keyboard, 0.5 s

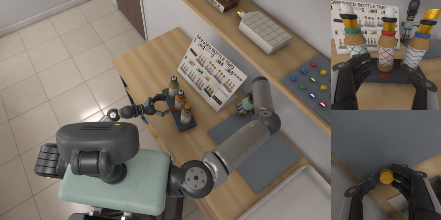R 463 1112 518, 2 100 0, -100 2 -10, 28, tips 0 -22 145, 23 20 146, 0 24 147, -23 19 146. L -20 1034 533, 91 26 34, 34 1 -94, 71, tips 0 45 145, 23 -44 147, 0 -44 147, -23 -43 146. Base. Camera 1155, -2 90 43, 100 3 0

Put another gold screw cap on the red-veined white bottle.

R> a45 r50 s25 q35 x16 thumb 0 4 -1 index 0 -4 0 middle 0 -6 -2 ring 0 -3 -1
